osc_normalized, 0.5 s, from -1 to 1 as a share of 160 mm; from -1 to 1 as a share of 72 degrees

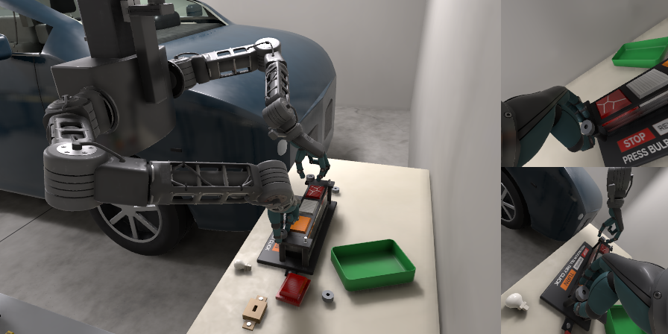R 540 -171 962, 2 -1 -100, -5 100 -1, 35, tips 15 22 124, 24 71 125, 6 72 125, -10 41 64. L 541 131 964, 0 1 -100, -100 -10 0, 35, tips 15 -22 124, 24 -72 126, 6 -72 126, -10 -41 65. Base. Camera 770 -866 1517, -36 82 -45, 93 37 -6

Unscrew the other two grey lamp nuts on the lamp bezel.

[0.003, 0.003, 0.004, 0.012, 0.000, -0.521, 0.29, 0.000, 0.000, 0.000, 0.000, 0.000, 0.000, 0.000, 0.000, 0.000, 0.000, -0.003, 0.007, -0.007, -0.002, 0.001, 0.000, 0.001, -0.567, 0.28, 0.000, 0.000, 0.000, 0.000, 0.000, 0.000, 0.000, 0.000, 0.000, 0.000, 0.000, 0.008, 0.000, 0.000, 0.000]
